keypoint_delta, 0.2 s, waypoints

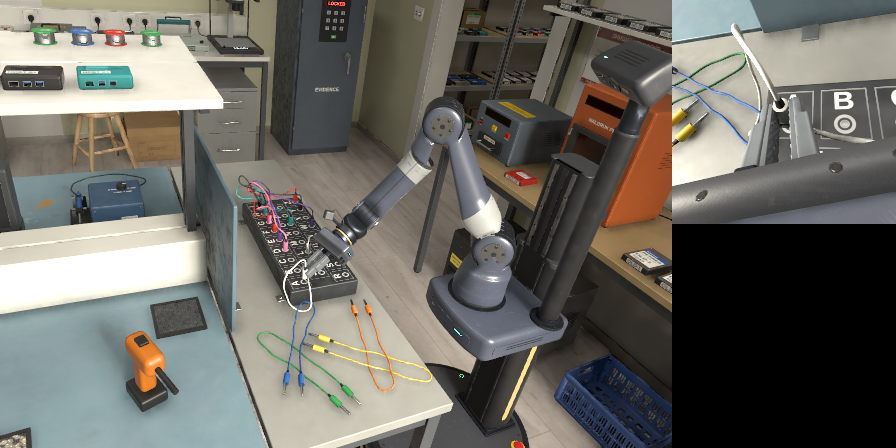R 21 837 1121, -66 54 -53, -62 0 78, 12. Base. Camera 924, 6 52 85, 99 -12 0

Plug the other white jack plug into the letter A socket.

R500511500493500509508500491 B500501500
